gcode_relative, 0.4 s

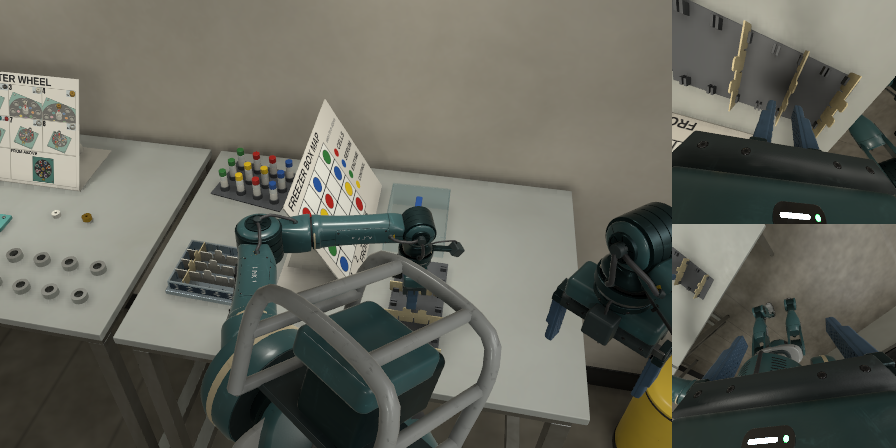R 328 -129 447, 0 0 -100, 0 -100 0, 110. L 489 293 79, 0 1 -100, -73 -68 0, 24. Base. Camera -228 -261 1122, 50 54 -68, 72 -69 -2

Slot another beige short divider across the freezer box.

T2 G91 G1 X50.7 Y40.2 Z-0.1 A0.0 B0.4 C-7.1 S23.6
